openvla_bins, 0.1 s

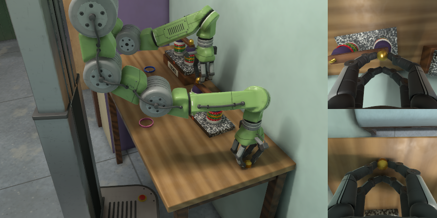R 285 175 1133, 2 82 58, -92 23 -30, 18, tips 18 -16 147, 18 18 147, -18 5 142, -18 -6 143. L 162 -127 1332, 2 82 58, -27 -55 79, 18, tips 19 17 146, 18 -18 146, -18 -6 142, -18 6 142. Base. Camera 1617, -2 -82 -58

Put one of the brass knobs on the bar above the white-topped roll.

128 128 128 128 128 128 7 128 128 128 128 128 128 128 128 128 128 128 128 128 130 126 129 162 152 7 128 128 128 128 128 128 128 128 128 128 128 128 128 128 128
